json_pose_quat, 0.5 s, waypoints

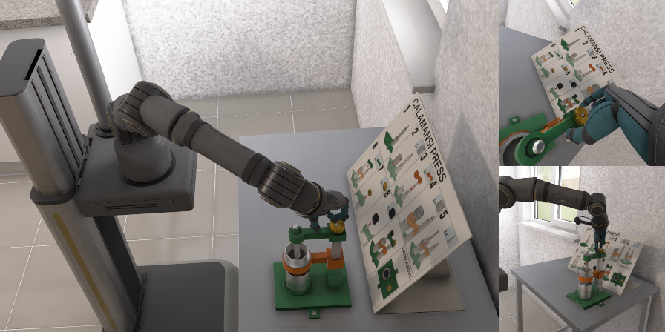R 486 -318 1041, 1 1 -100, 91 42 1, 27, tips 12 14 104, 14 71 106, 5 37 62. Base. Camera 383 -985 1896, -4 70 -71, 100 -1 -8
{"arm": {"position": [0.486, -0.318, 1.041], "rotation": [0.001, 0.540, 0.842, 0.004], "gripper": 0.027, "thumb": [0.012, 0.014, 0.104], "index": [0.014, 0.071, 0.106], "middle": [0.005, 0.037, 0.062]}, "base": [0.000, 0.000, 0.000]}

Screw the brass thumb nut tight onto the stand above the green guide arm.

{"arm": {"position": [0.501, -0.317, 1.039], "rotation": [0.002, 0.536, 0.844, 0.003], "gripper": 0.025, "thumb": [0.012, 0.013, 0.104], "index": [0.012, 0.065, 0.105]}}
